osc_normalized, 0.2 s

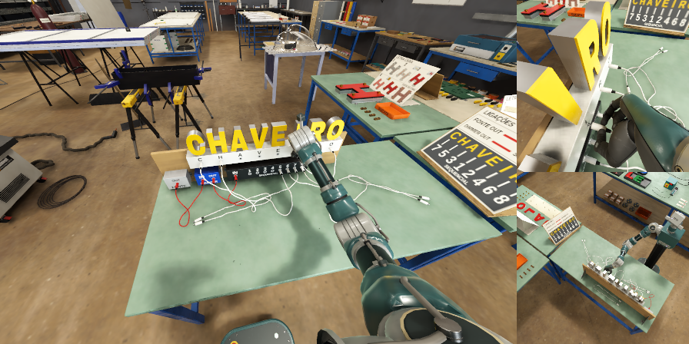R 678 -311 152, 54 22 -81, -5 -95 -30, 1, tips 18 34 107, 19 56 108, 6 45 63, -10 43 56, -22 42 51. Base. Head -11 46. Camera 132 -20 667, 68 -14 -72, -20 -98 0

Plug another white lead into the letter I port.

[0.002, -0.002, 0.001, 0.000, 0.000, 0.000, 0.99, 0.000, 0.000, 0.000, 0.000, 0.000, 0.000, 0.000, 0.000, 0.000, 0.000, 0.000, 0.000, 0.000, 0.000, 0.000, 0.000, 0.000, 0.000, 0.000, 0.000]
